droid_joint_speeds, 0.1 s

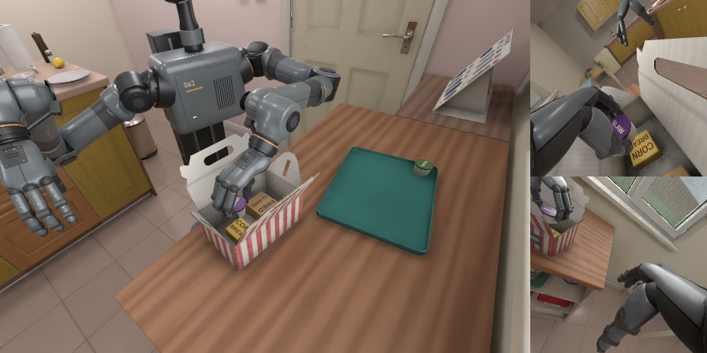R joints -17 61 53 133 78 -98 15, 386 -467 183, 0 0 -100, 100 0 0, 96, tips 17 -13 122, 29 106 123, 6 107 125, -18 107 121. L joints 77 31 -59 94 88 -55 -6, 550 -163 122, 2 -17 -99, -16 97 -17, 43, tips 17 -15 123, 26 -75 125, 6 -75 125, -15 -69 121. Torso joints 664. Base. Camera 925 -314 539, -64 41 -65, 57 82 -5

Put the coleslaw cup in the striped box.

[0.00, 0.00, 0.00, 0.00, 0.00, 0.00, 0.00, 0.00, 0.000, 0.000, 0.000, 0.000, 0.000, 0.000, 0.000, 0.000, 0.000, 0.000, 0.000, 0.000, -0.21, -0.05, -0.14, 0.00, -0.18, 0.18, -0.06, 0.70, 0.000, 0.000, 0.000, 0.000, 0.000, 0.000, 0.000, 0.000, 0.000, 0.000, 0.000, 0.000, 0.001, 0.000, 0.000, 0.00]
